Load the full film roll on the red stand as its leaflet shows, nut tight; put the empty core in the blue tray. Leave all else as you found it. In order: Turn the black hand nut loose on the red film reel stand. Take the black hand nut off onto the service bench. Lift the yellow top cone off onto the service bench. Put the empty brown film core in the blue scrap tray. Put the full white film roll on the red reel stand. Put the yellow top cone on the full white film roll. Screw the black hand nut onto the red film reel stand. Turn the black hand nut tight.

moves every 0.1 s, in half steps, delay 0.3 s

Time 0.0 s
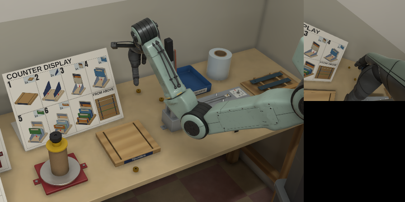C537 R494711570500600500493500600115t519487648i527625649m505626650r484626645e549717507

hold
E510500
E534500
E567499
E599499
E620499
E626499
E615499
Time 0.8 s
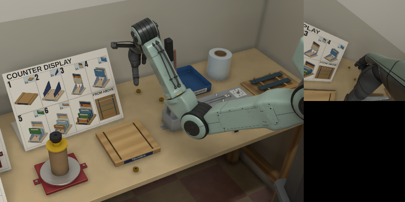C537 R494711570500600500493500600115t519487648i527625649m505626650r484626645e549717507

E588499
E552499
hold
hold
hold
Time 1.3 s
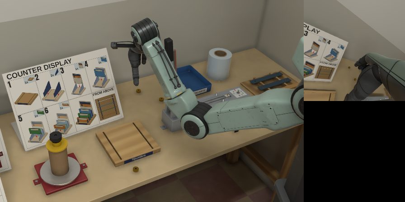C537 R494711570500600500493500600115t519487648i527625649m505626650r484626645e549717507

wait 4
Ri501500500r500497500
Ri502500500m501500500r500471500
Ri503500500m502500500r501436480
Rm503500500r502431450
Rr503454442
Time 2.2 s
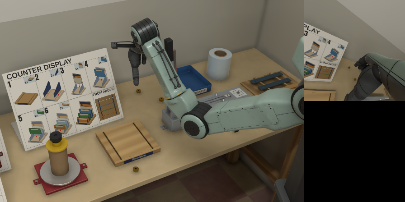C537 R494711570500600500493500600115t519487648i528625649m505626650r484618646e549717507

Rr502484458
Rr501497483
Rr500499493
R496500495500498500500t500502501i500495501m500498500r500501495
R482500481503494503500t500505501i500492501m500494500
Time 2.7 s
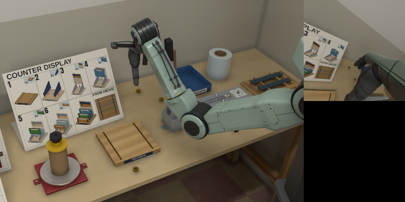C537 R494711570500600500493500600115t519487647i530625649m508626650r487548585e549717507

R465500461505488509500t500509501i500490500m500491500
R447500440505482512500t500511501i500490500m500490500
R435502429506478513500t500510501i500490500m500490500
R430502423506478513500t500506500i500490500m500489500
R429502421503478513500t500504499i500489500m500489500
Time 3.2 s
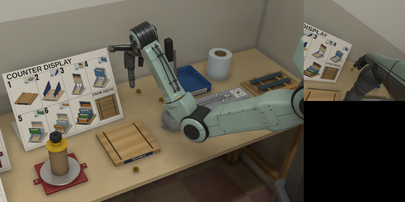C537 R487711563495600502484497599101t519494648i530613650m508617650r487549580e548719502

R429500421501478510500t500502498i501489500m500489500
R432502422501480507500t500506499i501490500m500489500
R432502422502480506500t500509500i500495500m500495500
R430502420501480504500t500510500i500497500m500495500
R432502419498480501500t500511500m500496500
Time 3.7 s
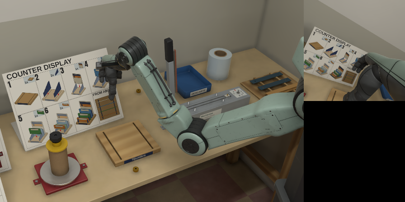C537 R467712541484599504465491593075t520504649i531597650m508600650r487549580e545722490

R432502419499478498500t500503500i500497500m500497500
R430502420499476496500t500512499i499493499m500492498r500500497
R430502420499474493500t500501500i499500500m500499500r500499500
R433500423501472489500t500502500i500501500m500499500r500500501
R437496428501470486500i501504500m500503501
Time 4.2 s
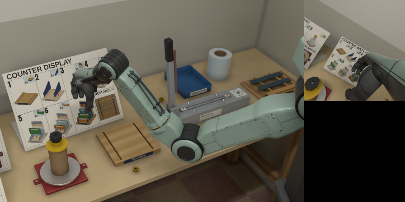C537 R448712519485599501446491584056t520517649i531591650m508593650r487549579e537717480

R447496440501472486500
R460502453501474489500i500501500
R476510471502480493500
R487514485500488497500
R493510495
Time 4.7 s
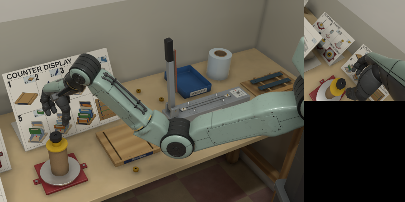C537 R432713501498600500426499567055t520519649i531593650m508593650r487548580e528706474

hold
R501500502500500500500
hold
hold
hold
hold
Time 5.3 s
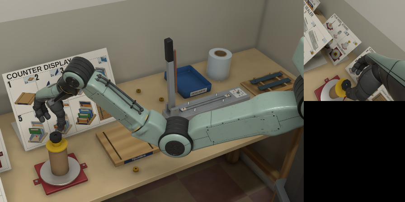C537 R431715498500600500422500563055t520519649i531594650m508593650r487548580e528705473

R502520506
R505540509
R504554507
R501558502
R502550499
R500536497
R500518500
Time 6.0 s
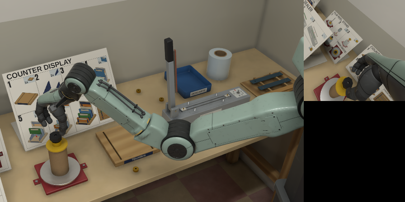C537 R431724500500600500422500563055t520519649i531594650m508593650r487548580e531711473

hold
hold
hold
hold
hold
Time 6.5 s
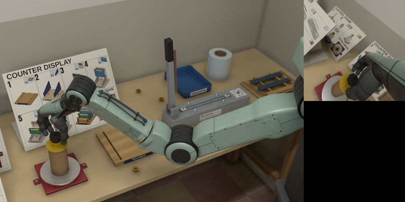C537 R431731500500600500422500563055t520519649i531594650m508593650r487548580e533713473

hold
Rt500504500i500497500m500497500
Rt500505500i500495500m500495500
Rt500505500m500495500
Rt500504500i500495500m500495500
Rt500504500i500495500m500495500
Rt500504500i500495500m500495500
Rt500504500i500495500m500495500
Rt500504500i500495500m500495500
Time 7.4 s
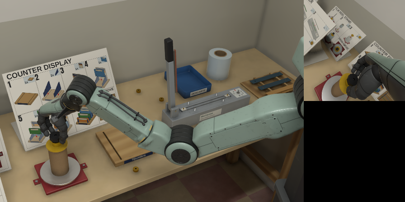C537 R431731500500600500422500563042t520525649i531587650m508586650r487548580e533713473

Rt500504500i500495500m500499500
Rt500505499i500498499m500498499r500500499
Rt501517496i499493498m500492497r500500497
Rt502528492i498488496m499487495r500500496
R500498500500492500500t502529491i498486496m499486495
R500498500500480500500t503530491i498485496m499485495r500500497
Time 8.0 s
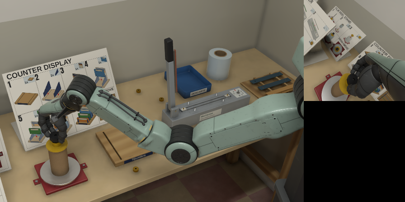C537 R431731500500600500422500563034t520529649i531582650m508582650r487549579e533713473

R500498500500470500500m500485495r500500497
R500498500500462500500t501529491r500500497
R500498500500458500500r500501497
R499498498500454500500t496529490m501487495r500501497
R500498500498454501500
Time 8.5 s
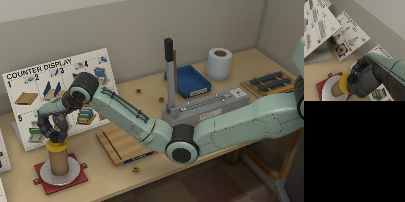C537 R431731500500600500411500546030t525531649i531581649m507580649r487549574e534714476

R501498502498456501500t493528490r500501497
R500498500498460501500
R500498500498464501500t492528491r500501497
R498498501500474500500
R500498503500488500500
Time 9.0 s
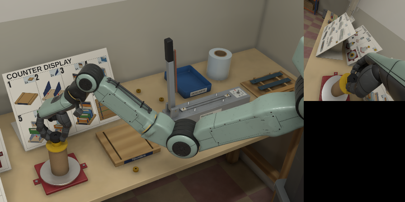C537 R431731500500600501400500507029t525531648i530580649m507580649r486550569e535714482

hold
hold
Rt497529490i499489497r500501500
hold
hold
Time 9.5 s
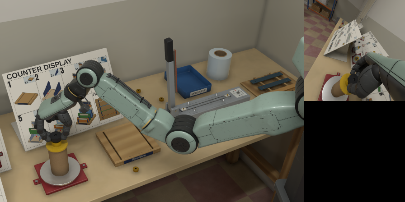C537 R431731499500600500400500494030t521531649i531579649m508581650r486551567e535712484

hold
R498500504t498515497i499495499m500492498
Rt501500500i499500500m500499500
R500502506t500499500i500501500m500501500
R498502504i500501500
R491504502t499501500i500501500m500501500
R481504505499502498500t499500500i500501500m500502500
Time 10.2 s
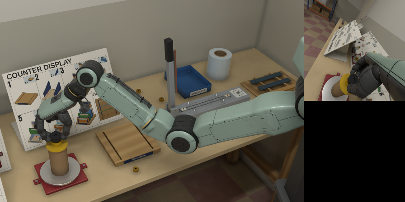C537 R431730499499600500400499494032t521529649i531579649m508582650r486552567e535712485

R473502520499506498500t499498499i500505500m500505500
R466502534500510500500t498498499i500509500m500508500r500498505
R456504529501512502500t497502498i500510500m500507500r500497508
R452502511501514502500t498507499i499507500m500505500r500498509
R457500486501514502500t501509499r500499507
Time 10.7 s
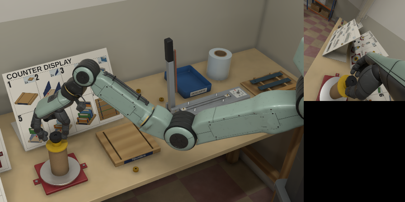C537 R427731502501600500400501497049t521516649i531583649m508585650r486552568e532707486

R470498468500514503500t505510500
R491500455500514503500t509508500r500500502
R510502450500514500500t512503501r500500501
R532506463502514499500t512494502r500500501
R547508484502514499500t508488503
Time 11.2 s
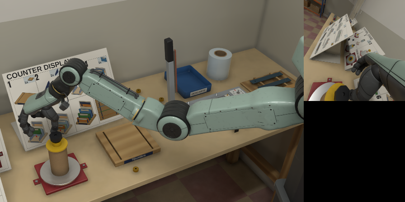C537 R417730503500600500400500508046t511526647i531591649m508592650r487549579e527700483

R547508513500514500500t503487503
R538506536499514498500t498487502
R521504550499514498500t495491501
R501504554500514497500t493495500
R480502545502514499500t492502500
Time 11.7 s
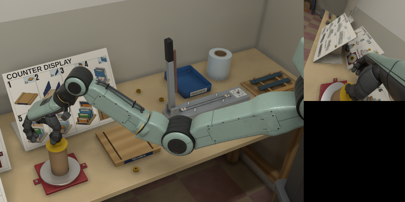C537 R425730497499600500402499519049t529523649i530591649m508592650r487549580e533711480

R463500528500512500500t492508499
R456500503500512500500t495513499
R459500482501514502500t500516499
R473498462501514502500t506514500
R492500450501514502500t512510501
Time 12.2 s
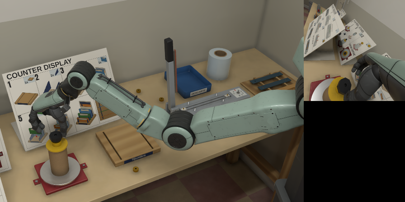C537 R423731508501600499405501530063t515509649i530591649m508592650r487549580e529704483

R516504450500514500500
R537508463500516500500t512492502
R549508493500516500500t506486502
R549506521500514500500t501485502
R535504541499514498500t497487501
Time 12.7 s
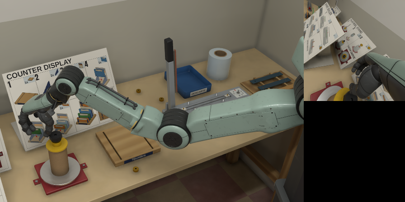C537 R420729499500600500408500540037t521535647i530591649m508592650r487549580e529706476

R520504551500514497500t494491501
R497502552502514499500t493499500
R476502543502514499500t492506500
R462500524500512500500t493513500
R455500499501512502500t498518500
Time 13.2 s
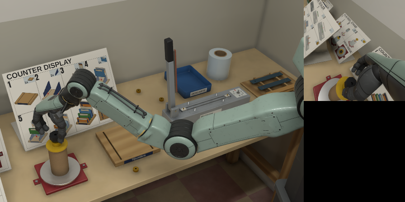C537 R428730505500600500414500551063t526509649i530591649m508592650r487549580e532710479

R461500475501514502500t505518500
R477500457501514502500t511514500
R500502448501514502500
R522506452500516500500t511494502
R541508474500516500500t507487502
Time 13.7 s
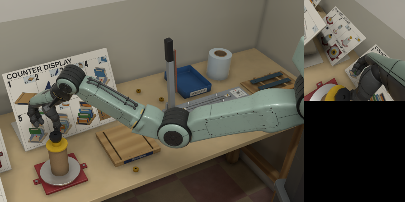C537 R420730509500600500420500560044t510528647i530591649m508592650r487549580e526701478

R551506502502514499500t502484502
R547504525502514499500t497485501
R535504541500514497500t493488501
R515502552499514498500
R494502552500512500500t491503500
